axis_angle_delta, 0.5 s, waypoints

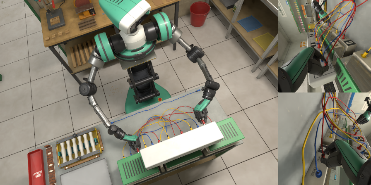R 642 -238 50, 83 1 -55, -1 100 0, 1, tips 15 37 124, 16 60 126, 7 45 63, -10 43 56, -22 42 52. L 666 203 240, 82 -4 -57, 4 100 0, 2, tips 15 -35 124, 16 -59 126, 7 -45 63, -10 -43 56, -22 -42 51. Base. Camera 927 -149 1370, -46 4 -88, 33 94 -12

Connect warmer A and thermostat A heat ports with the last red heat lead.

right position: 1.2 0.1 0.1; rotation: -0.08 -0.79 -0.60 0.9; gripper: 0.0; thumb: 0.1 1.4 -0.5; index: 0.2 -1.4 -0.5; middle: 0.0 -0.1 0.0; ring: 0.0 0.0 0.0; little: 0.1 0.0 0.0
left position: 1.1 0.0 0.0; rotation: -0.05 0.02 1.00 0.3; gripper: 0.0; thumb: 0.1 -1.7 -0.6; index: 0.3 1.7 -0.7; middle: -0.1 0.0 -0.1; ring: 0.0 0.1 0.0; little: 0.0 0.0 0.0
base: 0.0 0.0 0.0
